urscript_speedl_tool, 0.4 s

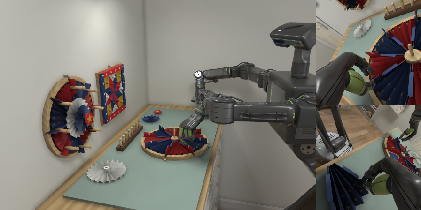R 270 595 1633, -1 100 0, 3 0 -100, 0, tips 15 42 124, 24 54 125, 7 53 125, -10 42 56, -22 42 51. L 124 578 1176, 0 100 -3, 90 2 43, 18, tips 15 -30 125, 24 -63 125, 7 -63 125, -10 -41 66, -21 -40 59. Base. Camera 1511, -1 32 95, 100 3 0

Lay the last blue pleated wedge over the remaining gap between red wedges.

speedl(in_tool([-0.068, 0.095, -0.081, 0.01, 0.01, 0.93]), a=5) # right
rq_move(255) # right
set_thumb([0.000, 0.000, 0.000]) # right
set_index([0.000, 0.000, 0.000]) # right
set_middle([0.000, 0.000, 0.000]) # right
set_ring([0.000, 0.000, 0.000]) # right
set_little([0.000, 0.000, 0.000]) # right
speedl(in_tool([-0.210, -0.067, -0.059, 0.00, 0.02, 0.73]), a=5) # left
rq_move(197) # left
set_thumb([0.000, 0.000, 0.000]) # left
set_index([0.000, 0.000, 0.000]) # left
set_middle([0.000, 0.000, 0.000]) # left
set_ring([0.000, 0.000, 0.000]) # left
set_little([0.000, 0.000, 0.000]) # left
set_base([0.000, 0.000, 0.000])
